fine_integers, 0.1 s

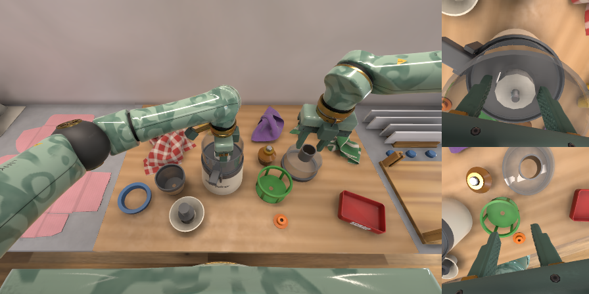R 423 -241 239, 0 0 -100, -17 -99 0, 44. L 451 -5 153, 0 0 -100, 100 7 0, 64. Base. Head 0 54. Camera 114 0 662, 58 0 -81, 0 -100 0
42284,-24087,23893,-31251,2689,-14,4371,45062,-496,15282,-21381,-23007,-33,6445,0,0,0,-16,9500

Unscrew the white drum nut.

42291,-24090,23888,-31251,2690,-12,4371,45048,-524,15311,-21327,-23061,-23,6445,9,18,0,-10,9499
